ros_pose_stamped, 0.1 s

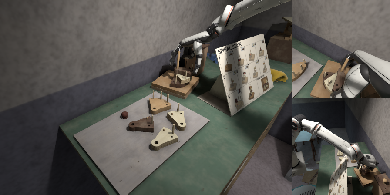R 652 -394 979, 8 28 -96, 97 -24 1, 110, tips 21 2 177, 33 136 178, 9 131 178, -14 57 91, -31 56 82. Base. Camera 447 425 1349, 38 -73 -56, -89 -46 -1
pose: {position: {x: 0.6516, y: -0.3937, z: 0.9791}, orientation: {x: -0.777, y: -0.612, z: -0.121, w: 0.087}}
gripper: {position: 0.1102}
thumb: {thumb_x: 0.0211, thumb_y: 0.0021, thumb_z: 0.1766}
index: {index_x: 0.0333, index_y: 0.1360, index_z: 0.1776}
middle: {middle_x: 0.0087, middle_y: 0.1313, middle_z: 0.1779}
ring: {ring_x: -0.0140, ring_y: 0.0573, ring_z: 0.0915}
little: {little_x: -0.0307, little_y: 0.0561, little_z: 0.0817}
base: {forward: 0.0000, left: 0.0000, turn_left: 0.000}

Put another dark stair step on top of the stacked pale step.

pose: {position: {x: 0.6582, y: -0.3884, z: 1.0177}, orientation: {x: -0.814, y: -0.562, z: -0.123, w: 0.078}}
gripper: {position: 0.1083}
thumb: {thumb_x: 0.0212, thumb_y: 0.0014, thumb_z: 0.1766}
index: {index_x: 0.0333, index_y: 0.1324, index_z: 0.1776}
middle: {middle_x: 0.0087, middle_y: 0.1311, middle_z: 0.1779}
ring: {ring_x: -0.0142, ring_y: 0.0569, ring_z: 0.0932}
little: {little_x: -0.0303, little_y: 0.0562, little_z: 0.0837}
base: {forward: 0.0001, left: 0.0001, turn_left: 0.000}
